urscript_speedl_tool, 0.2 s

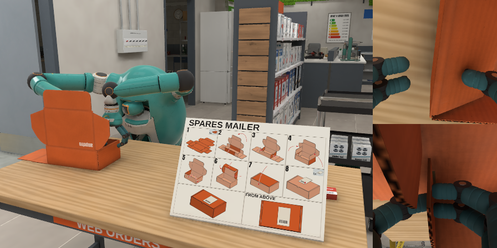R -570 468 1413, -15 90 -40, 94 0 -35, 0, tips 0 -11 129, 12 4 130, -12 4 130. L -314 428 1387, -2 100 -3, -96 -1 28, 52, tips 0 36 132, 12 -33 132, -12 -33 133. Base. Camera 501, 0 24 97, 100 1 0

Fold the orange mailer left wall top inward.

speedl(in_tool([0.000, 0.000, 0.000, 0.00, 0.00, 0.00]), a=5) # right
rq_move(255) # right
set_thumb([0.000, 0.000, 0.000]) # right
set_index([0.000, 0.000, 0.000]) # right
set_middle([0.000, 0.000, 0.000]) # right
speedl(in_tool([0.136, 0.014, 0.026, -0.63, 0.83, 0.32]), a=5) # left
rq_move(149) # left
set_thumb([0.000, 0.000, 0.000]) # left
set_index([0.000, 0.000, 0.000]) # left
set_middle([0.000, 0.000, 0.000]) # left
set_base([0.000, 0.000, 0.00])
